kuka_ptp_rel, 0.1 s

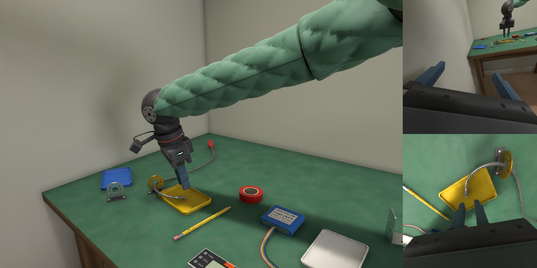R joints 35 75 -66 118 53 -77 -53, 555 -495 853, 6 -20 -98, 98 19 2, 22. L joints -28 56 -29 132 50 12 131, 408 172 909, 69 -72 -7, -68 -60 -43, 110. Torso joints 825. Camera -65 -431 1171, 94 -18 -29, -20 -98 -5

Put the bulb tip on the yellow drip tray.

R: PTP_REL {A1 -0.29, A2 1.96, A3 0.50, A4 2.86, A5 -2.24, A6 1.60, A7 1.61}
R: GRIP(39.8)
